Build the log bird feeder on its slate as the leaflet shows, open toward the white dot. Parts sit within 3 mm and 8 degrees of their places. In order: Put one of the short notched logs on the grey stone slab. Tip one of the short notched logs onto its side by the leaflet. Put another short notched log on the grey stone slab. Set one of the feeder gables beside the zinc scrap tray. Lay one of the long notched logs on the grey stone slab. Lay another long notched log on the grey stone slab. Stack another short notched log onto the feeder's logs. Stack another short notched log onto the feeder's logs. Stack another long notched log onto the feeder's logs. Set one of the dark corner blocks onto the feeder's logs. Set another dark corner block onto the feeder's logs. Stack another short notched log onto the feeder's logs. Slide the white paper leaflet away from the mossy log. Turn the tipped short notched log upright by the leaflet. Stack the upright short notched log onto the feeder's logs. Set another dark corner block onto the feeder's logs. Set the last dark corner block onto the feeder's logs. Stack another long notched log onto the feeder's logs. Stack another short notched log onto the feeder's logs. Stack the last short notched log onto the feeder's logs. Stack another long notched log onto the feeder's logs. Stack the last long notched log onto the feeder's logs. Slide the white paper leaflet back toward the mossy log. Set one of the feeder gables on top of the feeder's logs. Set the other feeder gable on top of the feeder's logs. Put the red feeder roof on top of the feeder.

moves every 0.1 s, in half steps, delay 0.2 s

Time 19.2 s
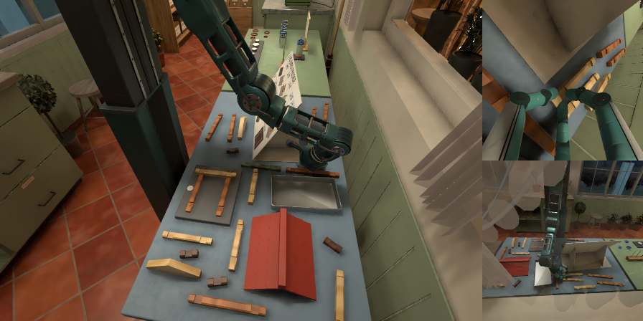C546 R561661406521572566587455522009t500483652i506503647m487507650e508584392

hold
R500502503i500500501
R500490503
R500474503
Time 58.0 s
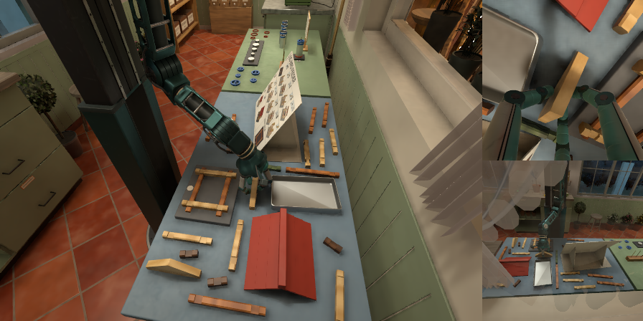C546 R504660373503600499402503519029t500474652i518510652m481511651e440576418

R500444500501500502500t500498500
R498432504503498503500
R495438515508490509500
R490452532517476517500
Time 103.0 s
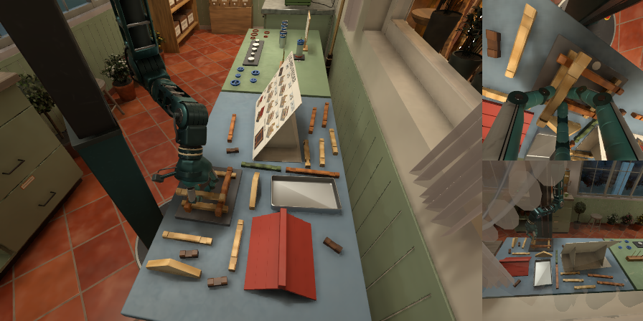C546 R465643356502599512519488598021t500478653i515508652m485509652e428576420

R505516503
R508532504
R507536502
R506530500
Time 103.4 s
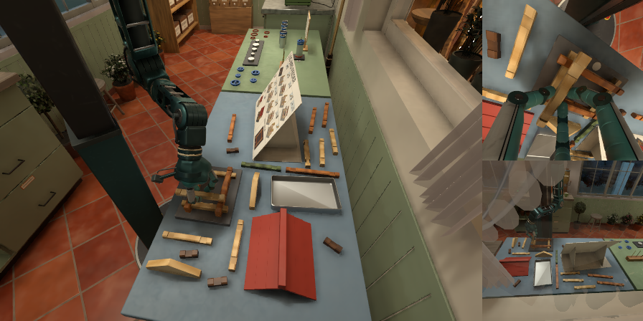C546 R465645356502599512519488597021t500478653i515508652m485509652e428576419

R503516500
R501506502
hold
hold
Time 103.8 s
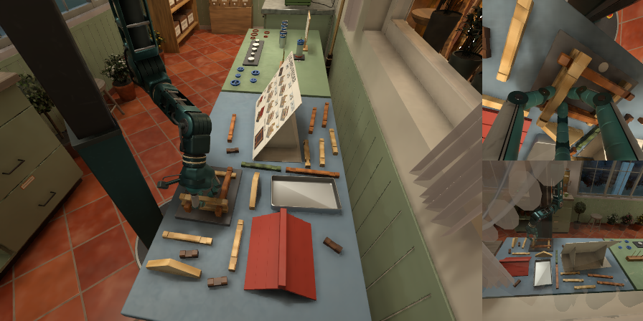C546 R466650356502599512519488598021t500478653i515508652m485509652e429576418

hold
hold
hold
R499504498498498501500
R497508500497496500500
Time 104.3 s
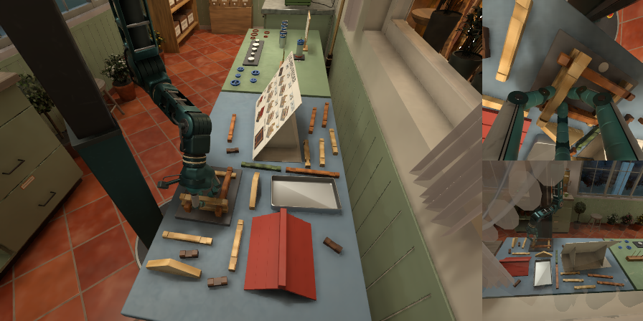C546 R466650357502599512519488598021t500478653i515508652m485509652e429576418

R497510500
R498510501
R500506500
hold
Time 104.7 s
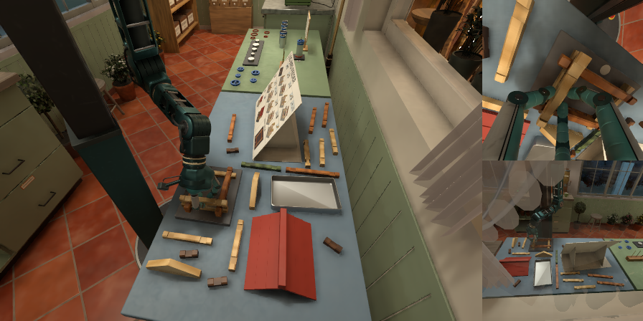C546 R466652357502599510517489598021t500478653i515508652m485509652e429576419

R499502498
hold
R500500497498498501500
R505500496
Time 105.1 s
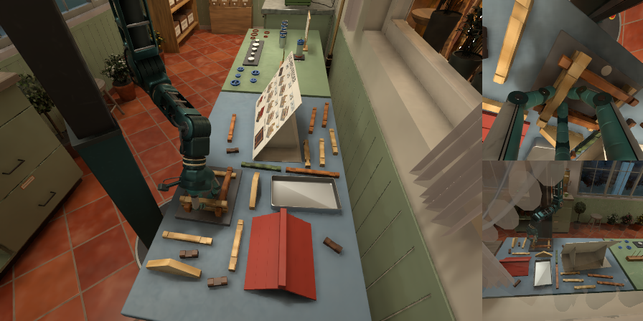C546 R465653356502599510517489598021t500478653i515508652m485509652e429576419

R502500496500502500500
R497502497500504500500
R497502500500502500500
R498504501500498500500
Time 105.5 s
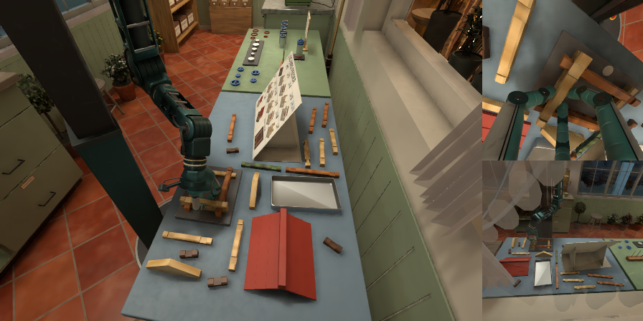C546 R466653356502599510518490598021t500478653i515509652m485509652e429576418

R500504503
R501506504
hold
hold
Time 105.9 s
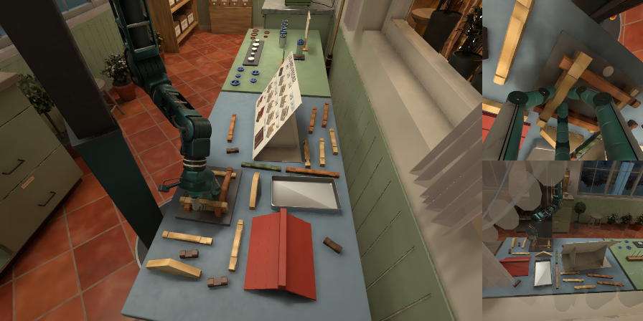C546 R466654356502599510517490598021t500478653i515508652m485509652e429576418

hold
Rt500503499i498499499m502499499
Rt500501500i499500500m500500501
Rt500499500i501501500m499501500
Rt500499500i502501500m498501500
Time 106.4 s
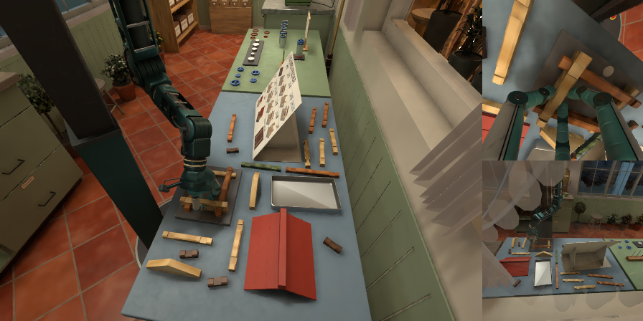C546 R466654356502599510517490598022t500477653i515509652m485509652e429576418

Rt500498500i503501500m498501500
Rt500498500m497501500
Rt500498499i502501500
Rt500500499i503502500m498501500
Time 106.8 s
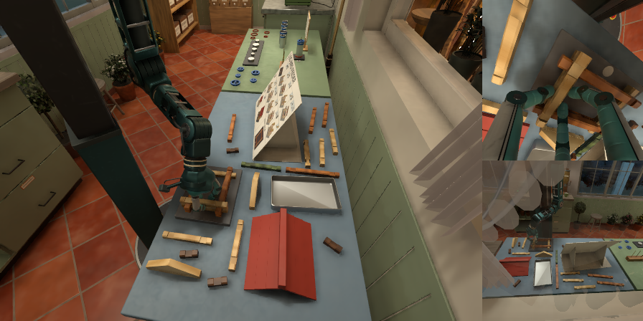C546 R466654356502599510517490598027t500475653i517510652m483510652e429576418

R500490500t500498499i506503500m495503500
R499474498t500495500i508504501m492504501
R495464488497500500500t500496500
R488464468494500500500i504502500
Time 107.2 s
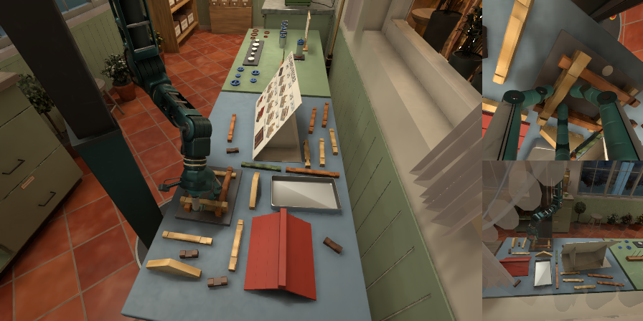C546 R466651356502599510517490598036t500472652i522513652m478513652e428576419

R477478446492500499500m498501500
R468498422488500502500
R461520417490502503500
R464534423493502504500
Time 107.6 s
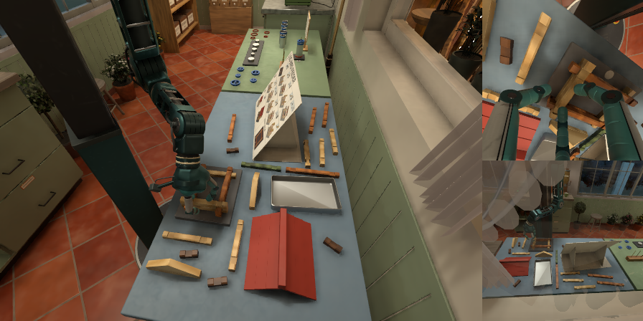C546 R461647346502600504517495598043t500470652i526515652m474515653e431577417

R472534442494500502500
R480526462494500502500
R489514481
R495506494
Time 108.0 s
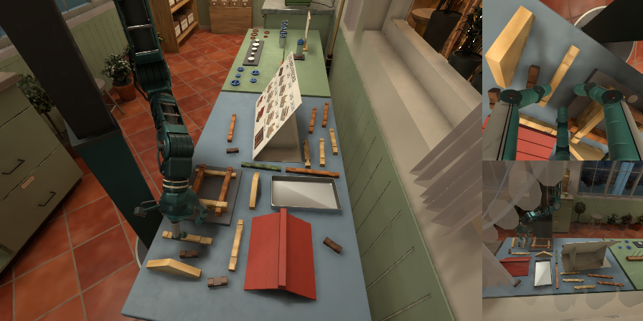C546 R455653333501600500518499598044t500470652i526515652m474515653e435577409

hold
hold
hold
hold
hold
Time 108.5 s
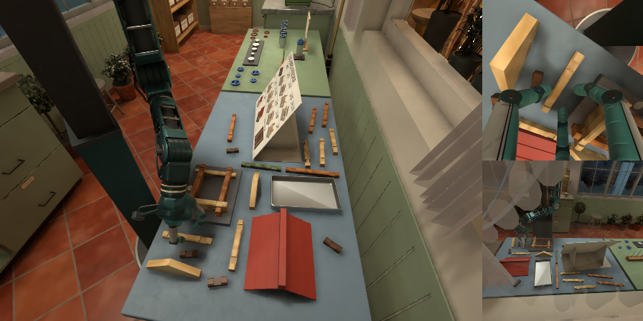C546 R455654332500600500518500598044t500470652i526515652m474515653e436577409

hold
R500518500t500501500i499500500m502499500
R500534500503500500500t500504499i495497499m506497498
R502538499t500502500i499499500m502499500
R502534499t500505500i496498500m504498500
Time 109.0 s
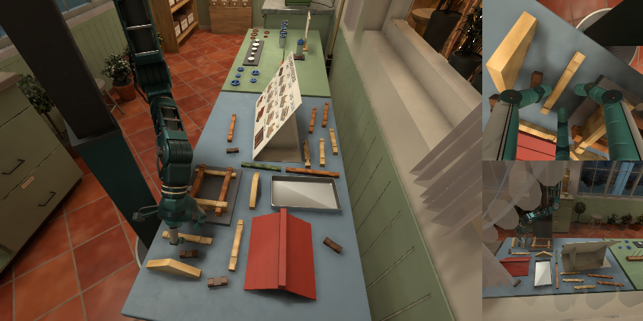C546 R455658332500600500518500598040t500471652i525514652m476514652e436577407

R500526500i497498501
R498516501t500505500m504498500
Rt500505500i496498500m504498500
Rt500505500i495497500m504498500
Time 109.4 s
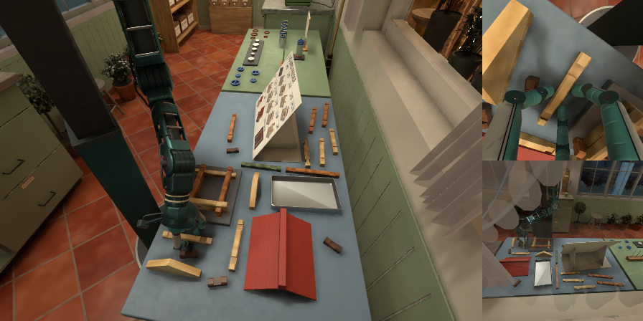C546 R455663332500600501518499598031t500476652i521512653m480512652e437577405

Rt500502500i495497500m504498500
Rt500499500i495497500m499500500
Ri494497500
Ri494496499
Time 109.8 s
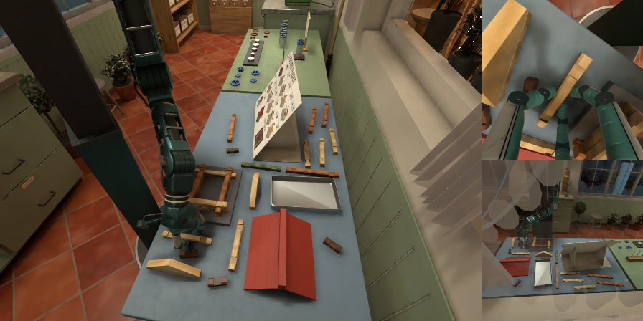C546 R454663332500600501518499598026t500478653i517510653m482510653e437577405

R500498500t500505499i497498498m504498499
R500484500t500508497i496497496m507496497
R501466502i497498497
R505450512498500501500i497497498m505497498
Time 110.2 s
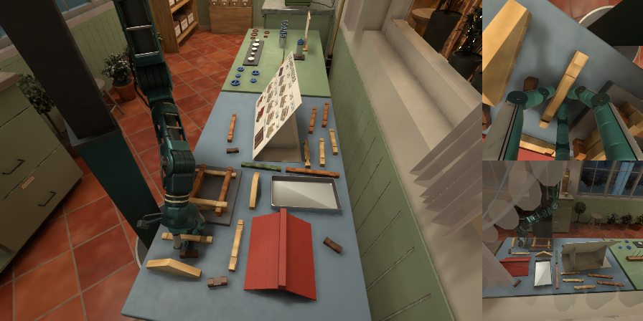C546 R455662332500600501518499598022t500478653i514508652m483510652e437577405

R511438528496500501500t500506498m503498499
R518438558i497497499
R527444585i498497499m502498499
R533456601502502499500i498497499m502497499
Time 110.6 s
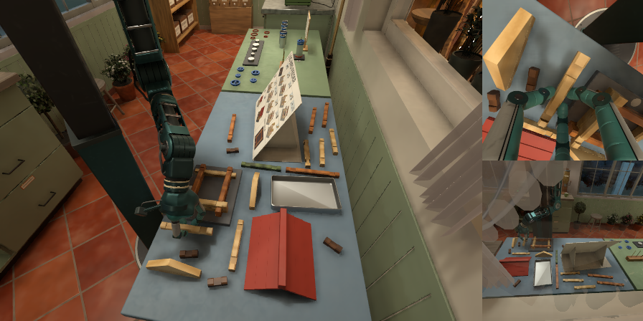C546 R457650338499600498518502598021t500478653i514508652m484509652e433577414

R535470609506502498500i498497499m502497499
R536486614510500499500i498496499m502497499
R537500615511500501500i498496499m502497499
R536514614513500500500t500507497i499496498m502497499
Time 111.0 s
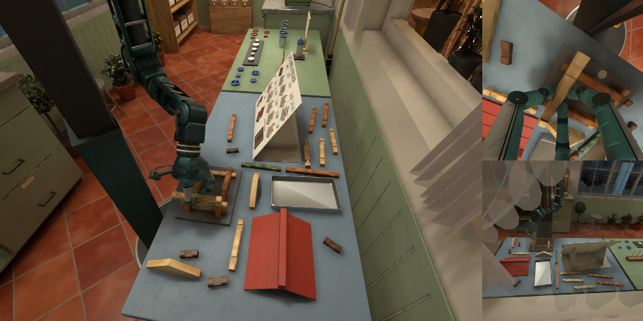C546 R464643360500600501518499598021t500478653i514508652m484509652e422575424

R532524609514500498500i499496498m502497499
R526528596513500497500i499496499m501496499
R521526577512502495500i499496499m501496499
R514520554i499496499m501496499
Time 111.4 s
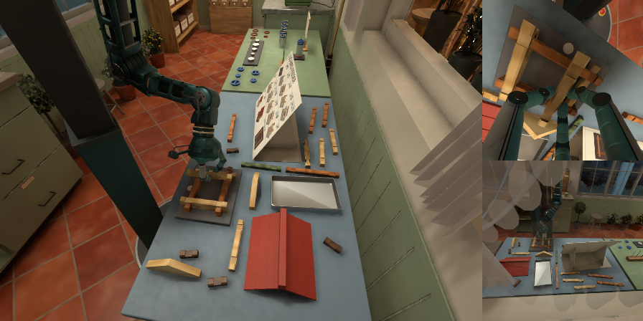C546 R470647383500600508518492598021t500478653i514508652m484509652e413574418

R509514532i499496499m501496499
R504506515i499496499m501496499
R502502506i499496499m501496499
Ri499496499m501496499
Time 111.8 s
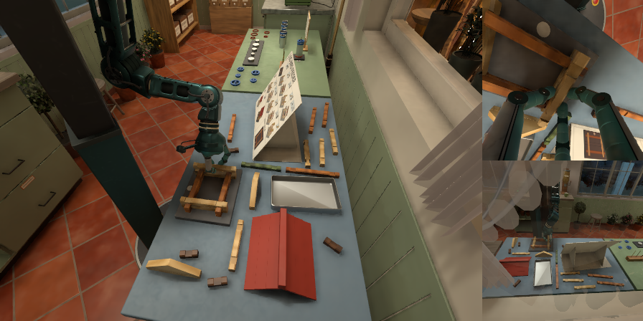C546 R472650391502599511519489598021t500478653i514508652m484509652e412574415

Ri499496499m501496499
Ri499496499m501496499
Ri499496499m501496499
Ri498496499m501496499
Ri498496499m501496499
Ri499496499m501496499
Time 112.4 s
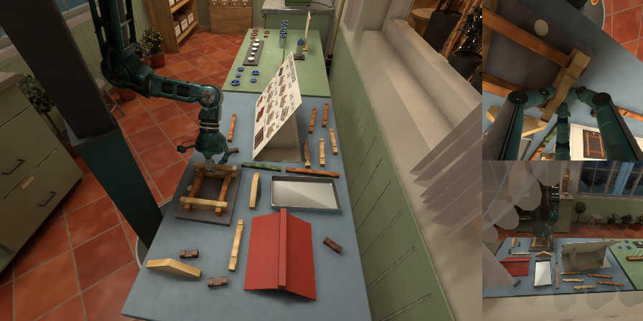C546 R472650391502599512519488597021t500478653i514508652m484509652e412574415

Ri499496498m501496499
Ri499496498m501496499
R497504500500502497500i499496499m501496499
R497510500500504494500i499496499m501496499
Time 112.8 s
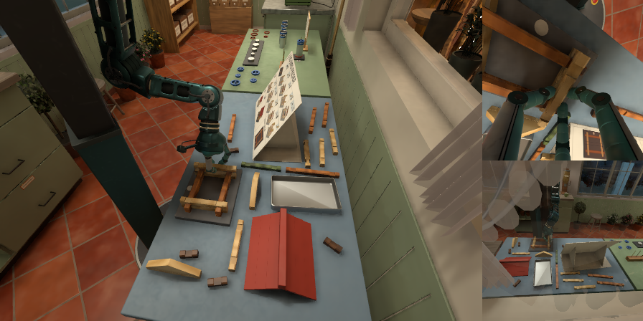C546 R472650391502599512519488597021t500478653i514508652m484509652e412574415

R497512500i499496499m501496499
R497508500i498496499m501496499
R500506500i498496499m501496499
R500504500i499496499m501496499
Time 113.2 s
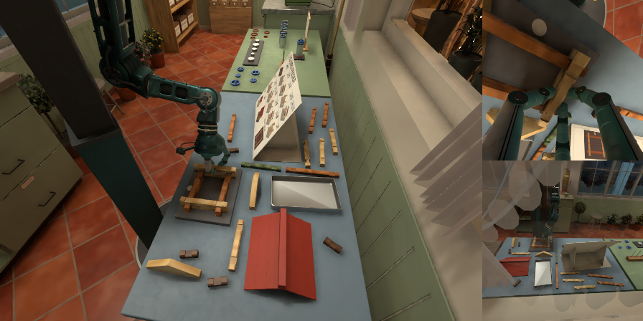C546 R472652391504599512520488597021t500478653i514508652m484509652e411574416

R499502498i499496499m501496499
Ri499496499m501496499
R500500497500498500500i499496499m501496499
R505500496i499496499m501496499
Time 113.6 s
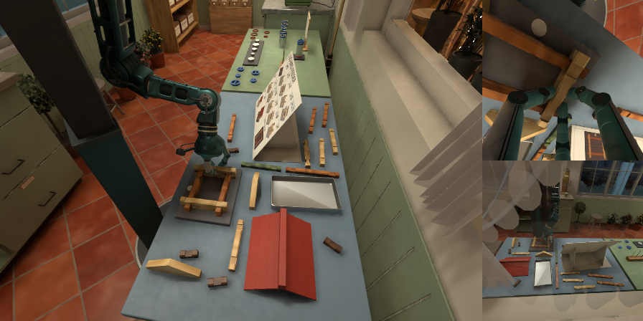C546 R472653391504599512520488597021t500478653i514508652m484509652e411574416

R503502497500502500500i499496498m501496499
R499502498500504500500i498496498m501496499
Ri498496498m501496499
R497502500500496500500i499496499m501496499
